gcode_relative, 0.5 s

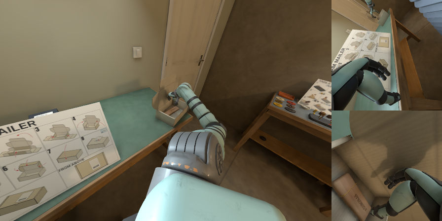R 208 -785 116, -13 -39 -91, 91 -42 5, 55, tips 13 5 105, 18 73 105, 3 73 106. L 438 134 115, 22 -8 -97, -1 100 -9, 41, tips 12 -12 105, 18 -67 105, 3 -66 105. Base. Head -72 36. Camera 92 -85 569, 17 -77 -61, -94 -32 13

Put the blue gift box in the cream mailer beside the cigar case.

T1 G91 G1 X-0.2 Y5.3 Z7.9 A0.4 B-0.1 C0.5 S56.4
T1 M100 (thumb) 0.0 -1.6 0.0
T1 M100 (index) 0.0 1.0 0.0
T1 M100 (middle) 0.0 1.9 0.0
